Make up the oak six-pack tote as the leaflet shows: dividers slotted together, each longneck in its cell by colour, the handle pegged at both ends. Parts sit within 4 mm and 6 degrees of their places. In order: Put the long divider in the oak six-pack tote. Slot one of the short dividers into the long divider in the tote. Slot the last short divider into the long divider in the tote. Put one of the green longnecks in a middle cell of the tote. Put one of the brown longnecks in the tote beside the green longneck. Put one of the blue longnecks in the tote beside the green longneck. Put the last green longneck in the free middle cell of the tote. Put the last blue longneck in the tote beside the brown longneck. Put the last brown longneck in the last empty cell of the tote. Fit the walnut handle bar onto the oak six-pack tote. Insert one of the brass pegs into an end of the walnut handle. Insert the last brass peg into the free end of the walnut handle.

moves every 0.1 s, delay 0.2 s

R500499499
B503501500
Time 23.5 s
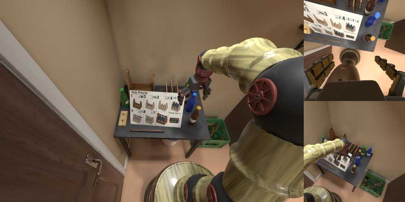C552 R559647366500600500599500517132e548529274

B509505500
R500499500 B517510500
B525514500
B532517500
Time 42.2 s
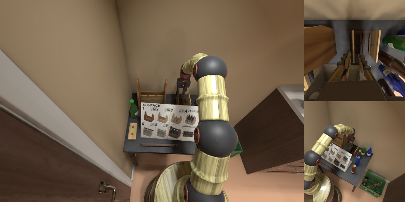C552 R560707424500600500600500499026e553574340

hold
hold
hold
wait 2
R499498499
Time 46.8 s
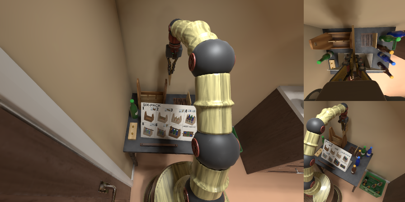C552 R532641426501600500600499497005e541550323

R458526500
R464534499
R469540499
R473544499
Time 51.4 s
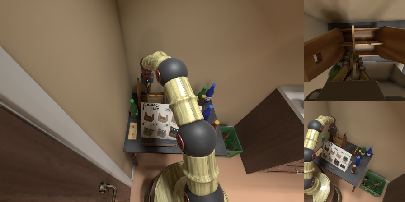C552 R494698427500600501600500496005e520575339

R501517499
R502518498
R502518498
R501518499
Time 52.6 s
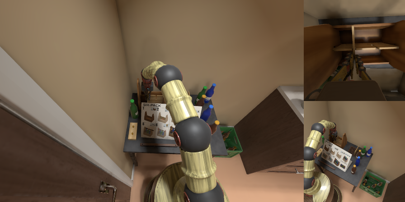C552 R494718427500600501600500496005e518586345

R501499499
hold
hold
hold
hold
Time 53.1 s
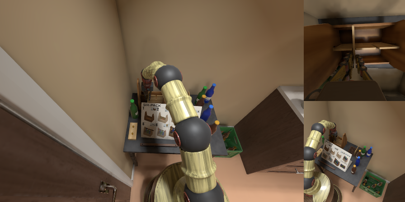C552 R494719427500600500600500496015e518587345

hold
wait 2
R501486499
R502473498
R505461497500499501500
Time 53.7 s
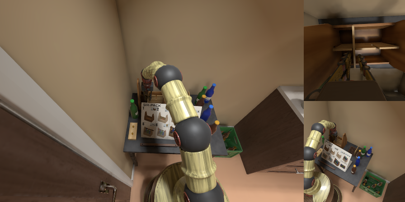C552 R494719427500600501600500496024e518587345

R512458493
R523463487
R534473480500500499504
R542481475
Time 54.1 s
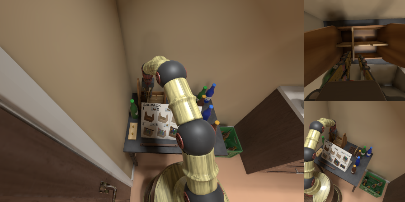C552 R496705426499600501600501497024e521577340

R546485474499500500500
R549488475
R551489479499500500505
R552491486
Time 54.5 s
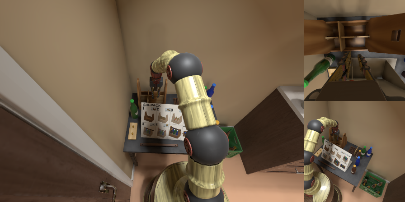C552 R512696416499600501600501497024e530565332

R554493493499500499497
R555497501
R555499507
R553501511500500500507
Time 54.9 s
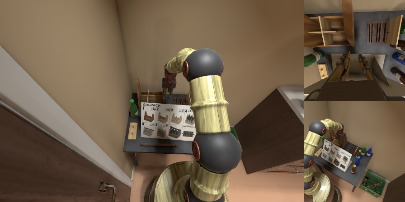C552 R534692410499600501600501497029e540559327

R552503514
R552507515501500499515
R551511516
R548515516500500499497
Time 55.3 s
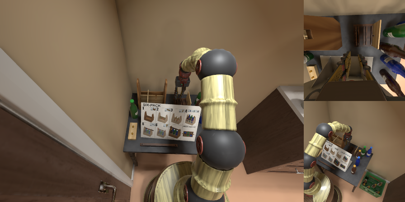C552 R557693415499600500600501497026e551561330

R544518515
R536518512
R526515509
R513513504
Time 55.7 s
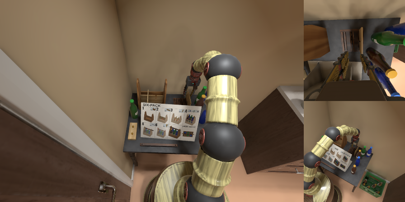C552 R577700422499600499600501497041e561571337

R503511500
R499507499
R499503499
R499500499
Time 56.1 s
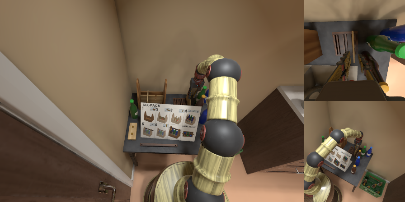C552 R585707424499600499600501497026e565577340

hold
hold
hold
hold
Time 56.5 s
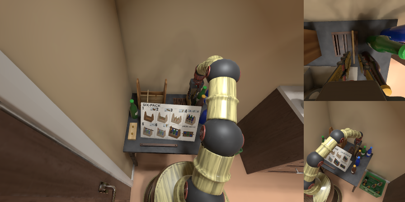C552 R585708424500600500600500497026e565577341

R497498499
hold
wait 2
R498505495500499500500
R498512493
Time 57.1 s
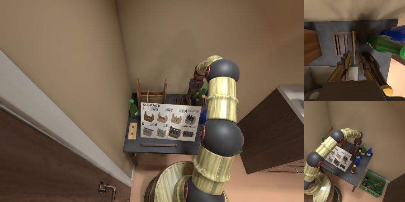C552 R584708424500600500600500497026e565577341

R498517493
R499517496501500499485
R499515497
R499511498
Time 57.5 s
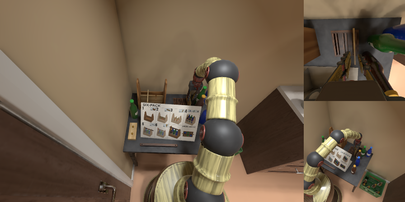C552 R584713423500600500600500498026e565579341

R499505498
Re500504508
hold
R499498499500500500487
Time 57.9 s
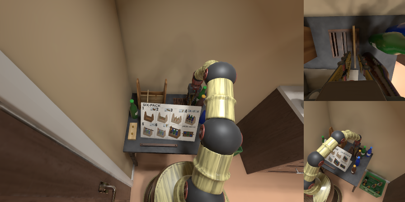C552 R584719422500600500600500498020e565582343

hold
hold
hold
hold
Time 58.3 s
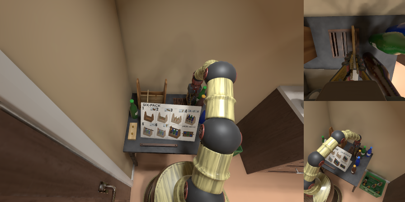C552 R584719422500600500600500498006e565581343

hold
hold
hold
R499486499
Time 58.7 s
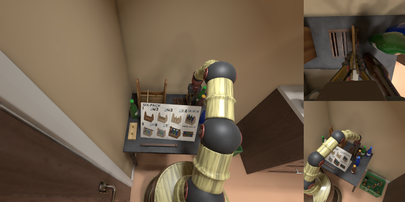C552 R584719422500600500600500498005e565581343

R499472499
R496457499
R491450498
R484447501
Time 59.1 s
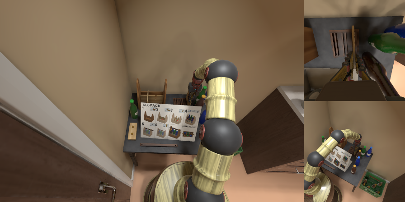C552 R583714422501600501600500498005e565578341

R477449502
R472452503
R470453503
R469453502
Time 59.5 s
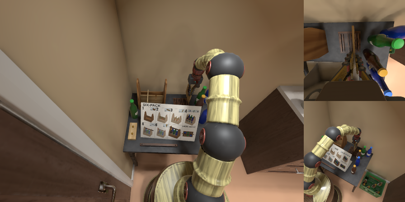C552 R577693423500600501600500498005e560567335

R469452502
R469452502
R469453503
R467455503
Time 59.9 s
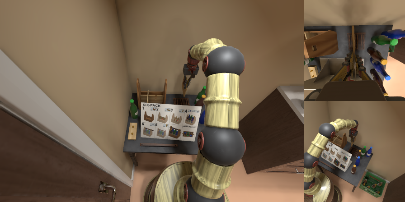C552 R565673424501600501600499498005e554558329

R464457503
R461461503
R458465503
R455470502500501501500
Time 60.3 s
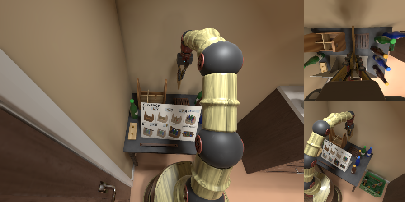C552 R551654426501600501600499498005e547553325

R453478501
R455494499
R458511498
R463527497
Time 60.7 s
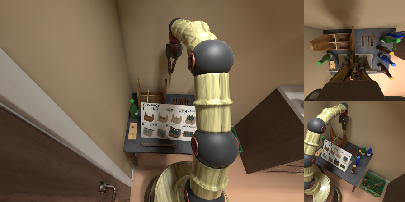C552 R532641428500600500600500497005e540551324

R469538496
R478547496
R486550497
R494552497
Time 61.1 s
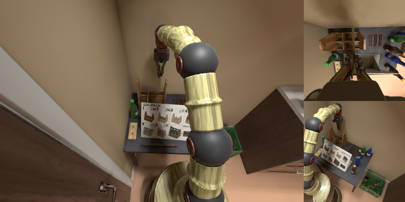C552 R515652427500600500600500497005e533555326

R499551498
R502546498
R502539499
R502527499
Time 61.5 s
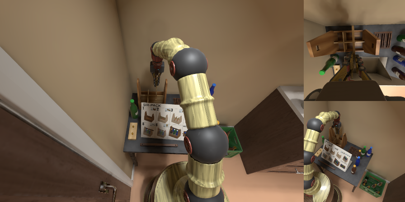C552 R511675427500600500600500497005e530562332

R502515498
R502506498
R501503499
hold
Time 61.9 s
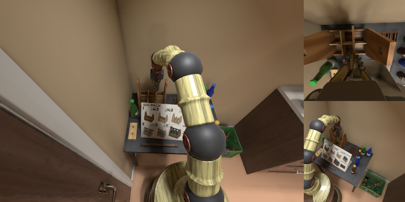C552 R511688426500600500600500497005e529567335

hold
hold
hold
hold
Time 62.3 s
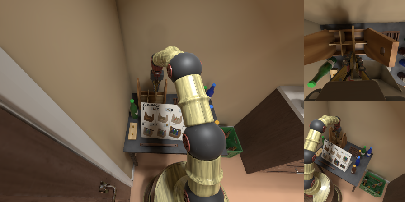C552 R511689427500600500600500497005e529568336

hold
R503498499
R504498499
hold
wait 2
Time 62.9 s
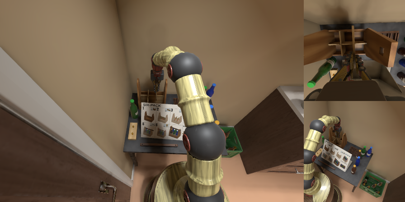C552 R512689427500600500600500497005e530568336

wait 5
R501499499
R501501499500501500500
R501503499
R501504499
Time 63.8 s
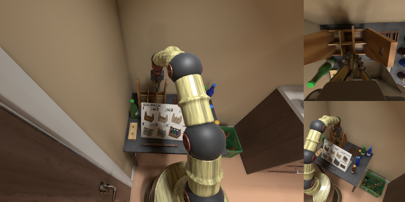C552 R512690427500600500600500497005e529568336

R501503499
R501503499
R501502499
R501502499
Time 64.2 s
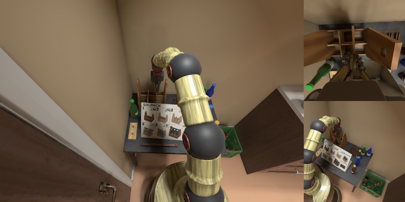C552 R511692427500600500600500496005e529569337

R501501499
hold
hold
R502506499
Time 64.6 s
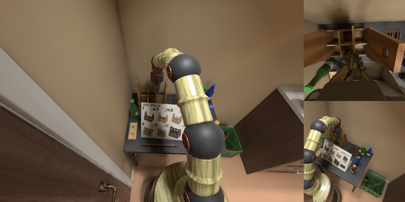C552 R511693427500600500600500496005e529570337

R502514499
R501519499
R501519499
R501519498
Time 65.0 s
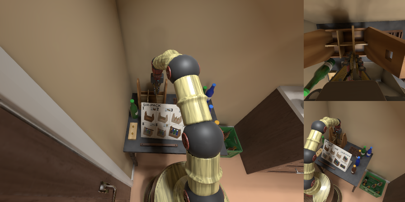C552 R512698427500600500600500496005e529571338

R501518498501500501500
R501517499
R502517499
R502518499
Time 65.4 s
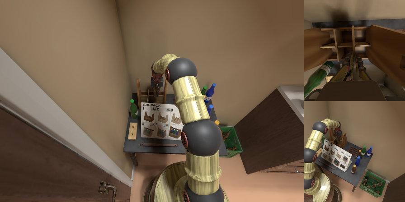C552 R511707426499600501600501496005e529576341

R501519499
R501517499
R501513499
R501507499
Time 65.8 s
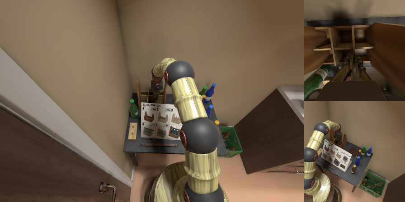C552 R512716426499600500600501496005e528581344

hold
hold
R501499499500500500518
hold
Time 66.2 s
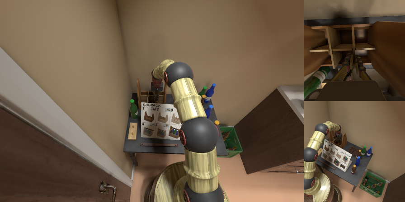C552 R512719427499600501600501496005e528583345

hold
hold
hold
hold
